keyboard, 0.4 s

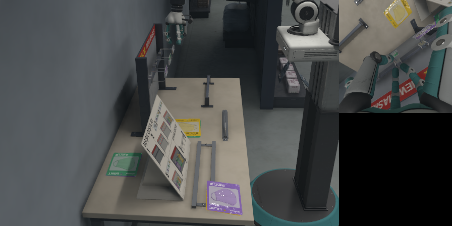R -7 644 1937, -13 98 -15, -99 -11 13, 24, tips 0 -20 146, 113 -37 129, 12 16 146, -12 17 147, -113 -36 129. Base. Camera 1057, -2 48 88, 100 5 0

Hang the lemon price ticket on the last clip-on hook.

> d62 f28 s66 i5 j1
